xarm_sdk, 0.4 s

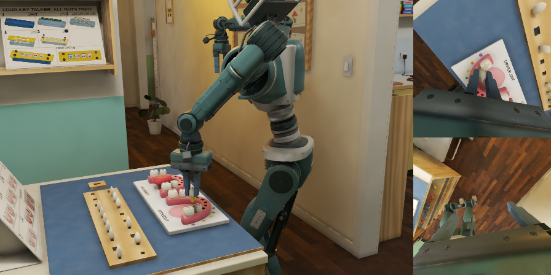R 334 -345 1165, 0 0 -100, 0 -100 0, 110. L 135 512 901, 1 0 -100, 100 3 1, 16. Base. Camera -327 1579 1371, 35 -90 -26, -93 -36 -2
right.set_servo_cartesian([334.4, -344.7, 1164.7, 180.0, 0.0, 0.0])
right.set_gripper_position(850)
left.set_servo_cartesian([134.7, 512.5, 900.9, 179.3, 0.1, 92.0])
left.set_gripper_position(122)
base.move(0.0, 0.0, 0.0)

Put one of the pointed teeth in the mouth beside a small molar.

right.set_servo_cartesian([334.7, -344.6, 1164.8, 180.0, 0.0, 0.0])
left.set_servo_cartesian([121.0, 466.0, 881.7, 179.4, 0.4, 82.4])
left.set_gripper_position(76)
